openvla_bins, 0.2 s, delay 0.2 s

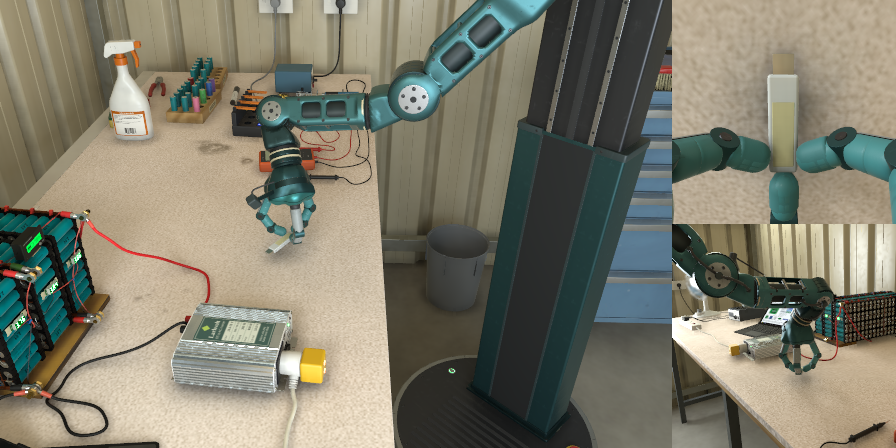R -90 24 1202, 0 85 53, -32 -51 80, 15, tips 0 -19 137, 16 9 137, -9 5 134. Camera 687, 0 -85 -53

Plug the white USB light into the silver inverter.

136 134 95 129 149 135 0 128 128 128 128 128 128 129 127 128
